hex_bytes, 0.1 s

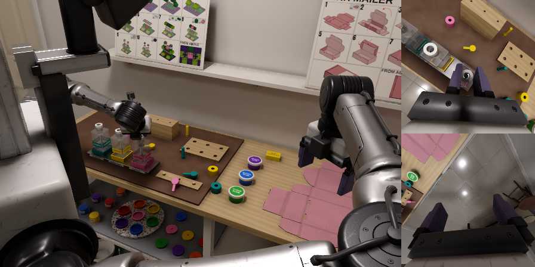R 261 401 528, 0 100 0, 50 0 -87, 94. L -209 563 976, -2 71 71, 100 0 4, 25. Base. Camera 728, 0 51 86, 100 -1 0

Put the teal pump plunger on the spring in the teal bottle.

8008008008008008000008598467C67EF7C38169D5800800800
